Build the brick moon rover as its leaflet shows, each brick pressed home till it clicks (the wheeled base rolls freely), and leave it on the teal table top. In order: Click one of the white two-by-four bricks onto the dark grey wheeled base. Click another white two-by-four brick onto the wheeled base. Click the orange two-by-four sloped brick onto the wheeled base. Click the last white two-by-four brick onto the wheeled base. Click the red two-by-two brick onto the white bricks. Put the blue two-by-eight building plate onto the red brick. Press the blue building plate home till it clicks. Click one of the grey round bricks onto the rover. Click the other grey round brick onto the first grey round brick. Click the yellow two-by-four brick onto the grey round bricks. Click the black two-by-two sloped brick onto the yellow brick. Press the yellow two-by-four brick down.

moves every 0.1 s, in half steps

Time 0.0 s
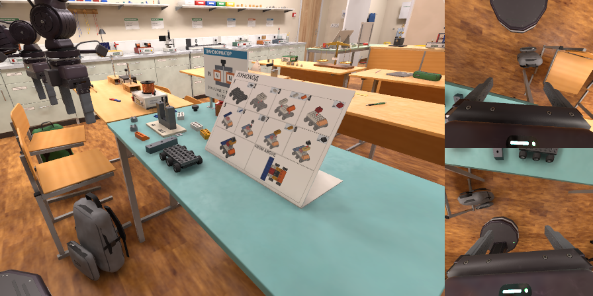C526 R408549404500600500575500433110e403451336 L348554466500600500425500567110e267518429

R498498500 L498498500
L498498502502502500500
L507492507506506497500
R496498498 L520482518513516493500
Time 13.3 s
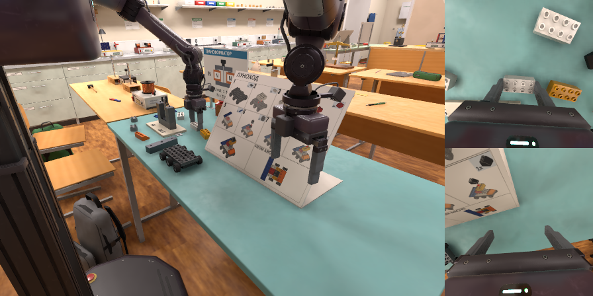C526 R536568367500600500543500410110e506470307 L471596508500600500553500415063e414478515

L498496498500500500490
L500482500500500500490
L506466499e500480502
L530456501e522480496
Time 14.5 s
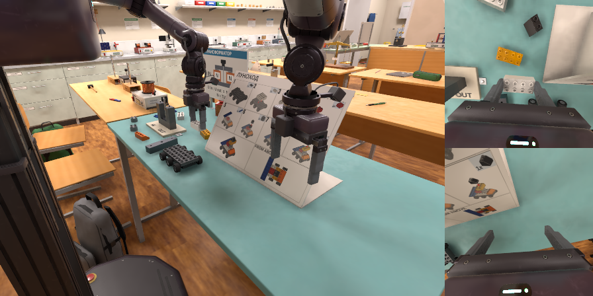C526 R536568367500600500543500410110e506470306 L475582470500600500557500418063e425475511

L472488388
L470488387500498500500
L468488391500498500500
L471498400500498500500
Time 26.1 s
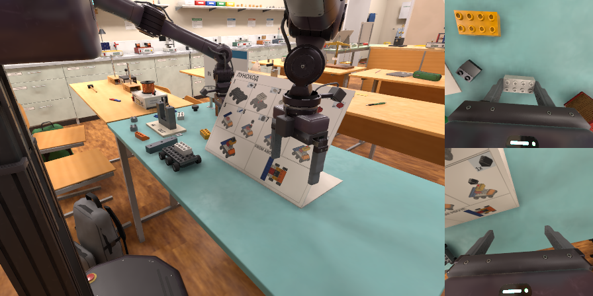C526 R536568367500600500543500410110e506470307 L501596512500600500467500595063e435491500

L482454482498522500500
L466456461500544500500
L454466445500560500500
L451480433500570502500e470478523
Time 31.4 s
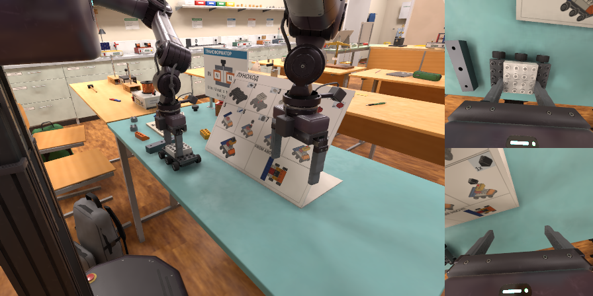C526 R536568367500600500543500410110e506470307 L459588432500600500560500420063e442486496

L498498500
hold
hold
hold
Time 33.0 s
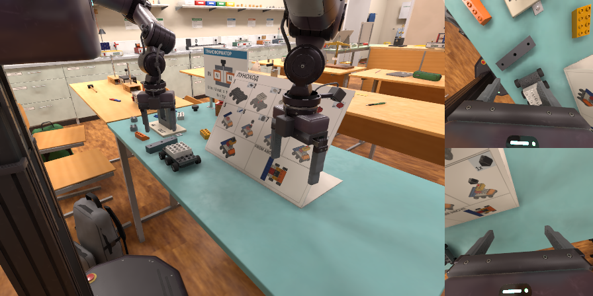C526 R536568367500600500543500410110e506470307 L446576449500600500599500511079e421481512

L461502544500420500500e427498528
L461502546500420500500e424494524
L461502546500420500500e422490520
L463504546500422500500
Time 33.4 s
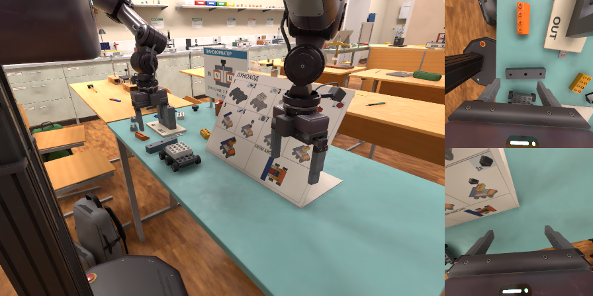C526 R536568367500600500543500410110e506470307 L437577459500600500574500567079e404479517

L463504546500422500500
L462502544500420500500
L462502544500420500500
L461502544500420500500
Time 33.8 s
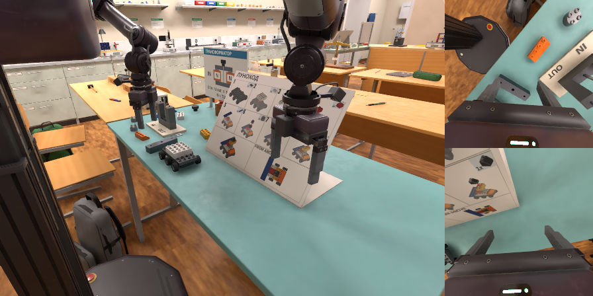C526 R536568367500600500543500410110e506470307 L430578468500600500528500596079e385477519

L461502546500420500500
L462502544500422500500
L462504544500422500500
L462508544500424500500
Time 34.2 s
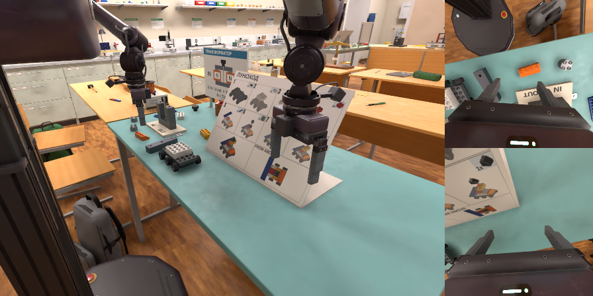C526 R536568367500600500543500410110e506470307 L421579480500600500460500592079e369472516

L466514540500430500500
L475524529500448500500
L486534516500472500500
L494530505500490500500
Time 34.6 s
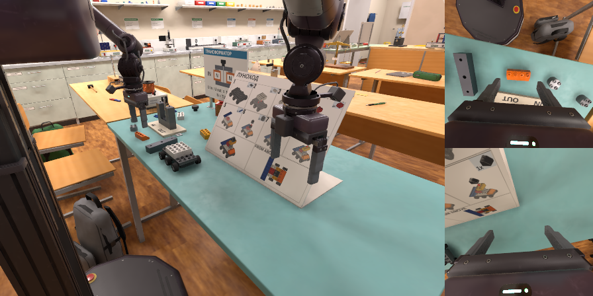C526 R536568367500600500543500410110e506470307 L416585486500600500432500573079e363470514

L498514500
hold
hold
hold
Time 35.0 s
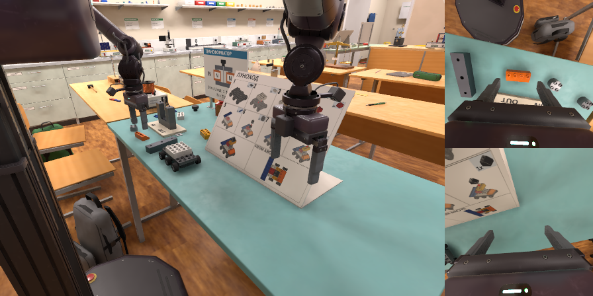C526 R536568367500600500543500410110e506470307 L416586486500600500432500573079e364470514

L500508498
L500520498
L500532498
L500540498
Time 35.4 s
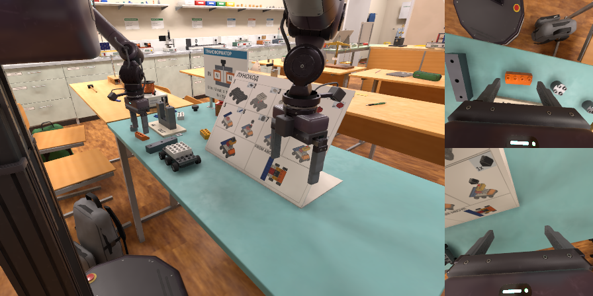C526 R536568367500600500543500410110e506470307 L417591485500600500432500573079e366472515

L500536498
L498524498500500498460e521506506
L498512500502500498460e511500505
L500502500502500500460
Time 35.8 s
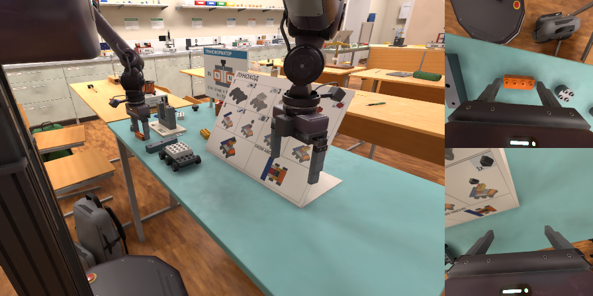C526 R536568368500600500543500410110e506470307 L417596486500600500432500573079e370474516

hold
hold
L498498498500500500460
L498496498500500500490
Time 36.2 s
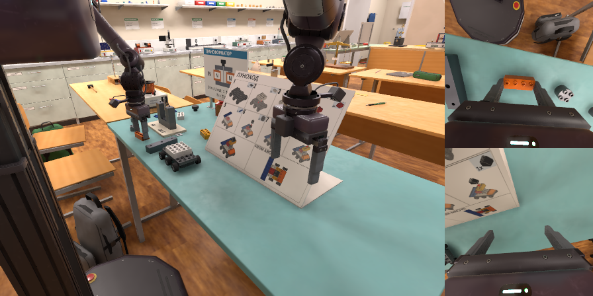C526 R536568367500600500543500410110e506470307 L417596485500600500432500573063e371475516

L498480500500500500490
L500460498500500498490
L505434491500504498500
L514414482500514500500
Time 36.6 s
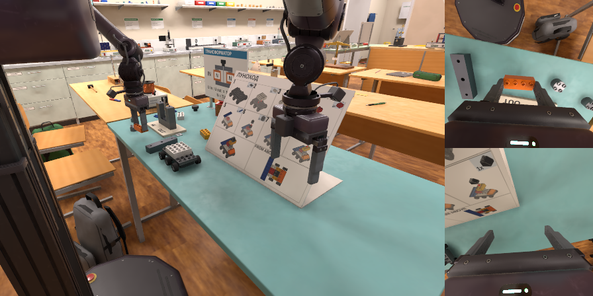C526 R536568368500600500543500410110e506470307 L418585484501600500434501575063e365471515

L536422456500534502500
L559442431500554502500
L574466418500566502500e636534528
L579488409500572500500e663536517
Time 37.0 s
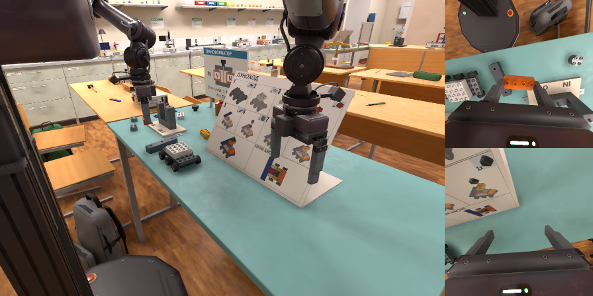C526 R536568368500600500543500410110e506470307 L431574469500600500472500596063e380474518

L579496407500574500500e673534496
L576496405500572500500
L576496403500572500500e664516454
L578496405500572498500e656492439
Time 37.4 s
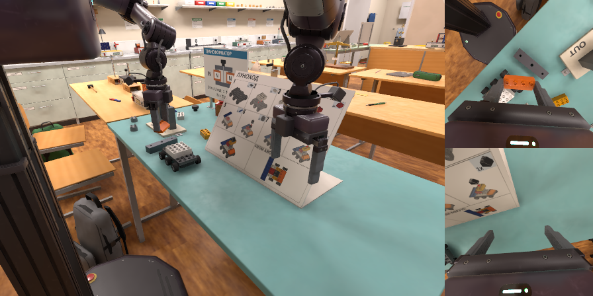C526 R536568367500600500543500410110e506470307 L449574448500600500528500596063e418480513

L579496407500572498500e647470424
L577498409500572500500e624478416
L569504416500568500500e594494418
L559512427498558500500e569502426
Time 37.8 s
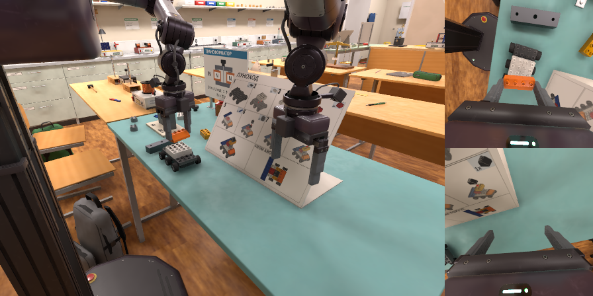C526 R536568367500600500543500410110e506470307 L464574431500600501569500572063e446476495

L536524456498534498500
L512532483500512498500
L500522498500504498500
hold
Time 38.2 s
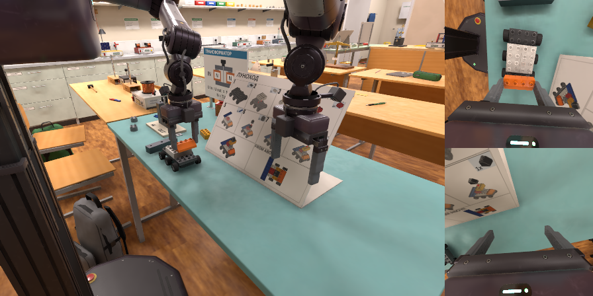C526 R536568367500600500543500410110e506470307 L470580425500600500580500560063e451479488

L496500502
hold
hold
hold
hold
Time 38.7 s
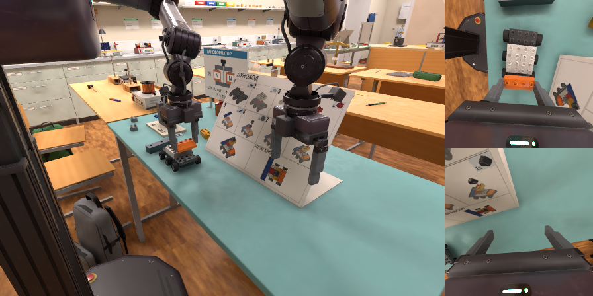C526 R536568367500600500543500410110e506470307 L470580425500600500580500560063e451479489

L498498502
hold
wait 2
L496514498500504500500
L496528496500506500500
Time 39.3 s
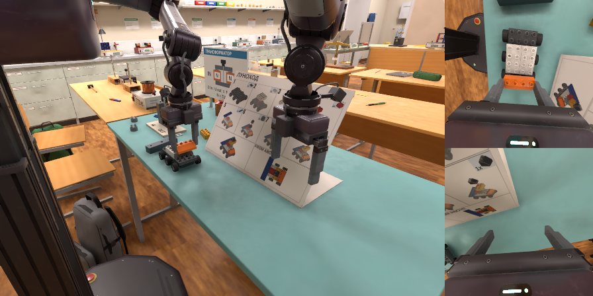C526 R536568367500600500543500410110e506470307 L469582424500600500581500558063e451480488

L496530498
L496528500
L496518500
hold
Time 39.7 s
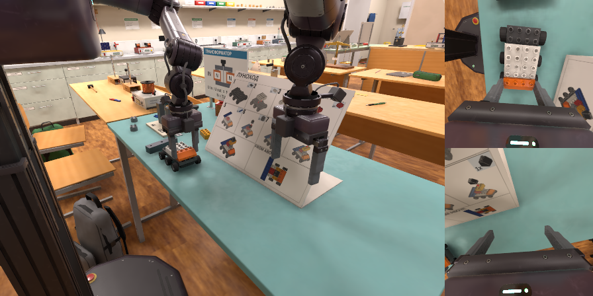C526 R536568367500600500543500410110e506470307 L469587424500600500582500558063e451483487

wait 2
L498502500
L498506502
L496510500500502500500
L496512502
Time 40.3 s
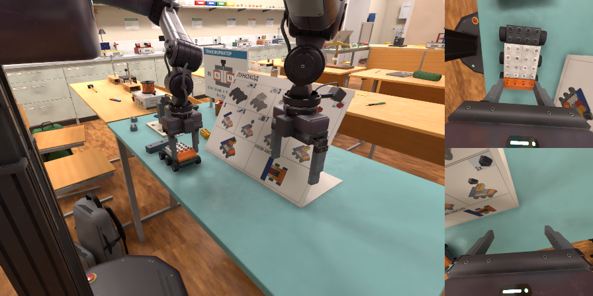C526 R536568367500600500543500410110e506470307 L469588424500600500582500558063e451484487

L496516502
L496522502
L494526505
L494526505
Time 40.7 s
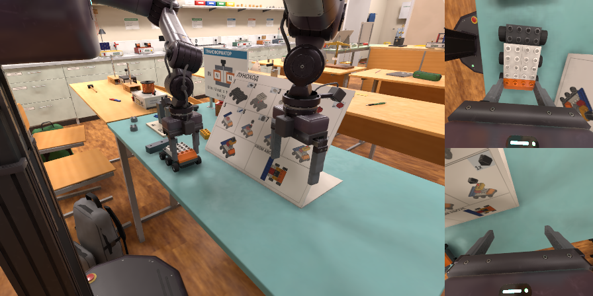C526 R536568367500600500543500410110e506470307 L470588424501600500582500557063e451484487

hold
L493520507
L493508507
L494496505
